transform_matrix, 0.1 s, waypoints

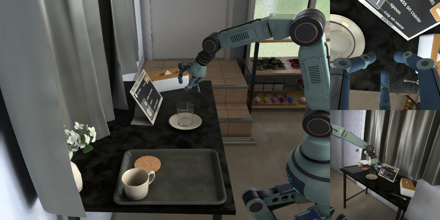R 458 -319 155, 38 -35 -86, -29 -92 25, 39, tips 0 -28 146, 24 14 147, -24 14 146. Base. Camera 719 912 725, -11 -87 -49, -99 15 -3
matrix: 0.880 -0.291 0.376 0.458 -0.154 -0.922 -0.355 -0.319 0.450 0.254 -0.856 0.155; gripper: 0.039; thumb: 0.000 -0.028 0.146; index: 0.024 0.014 0.147; middle: -0.024 0.014 0.146
base: 0.000 0.000 0.000

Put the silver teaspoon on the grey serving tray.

matrix: 0.873 -0.333 0.356 0.429 -0.191 -0.906 -0.377 -0.390 0.448 0.262 -0.855 0.152; thumb: 0.000 -0.027 0.146
